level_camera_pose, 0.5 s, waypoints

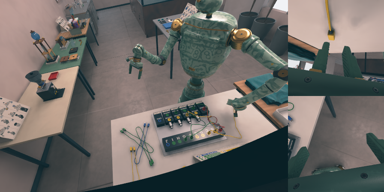R -170 677 882, -30 91 -29, -70 0 72, 110. L 642 934 688, 34 73 60, -86 -1 51, 26. Base. Camera 985, -9 73 68, 99 13 0
R457669471470591471430500572110 L661734422534573560414499551026 B500500500

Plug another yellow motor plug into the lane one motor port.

L667743428521574564405500531026
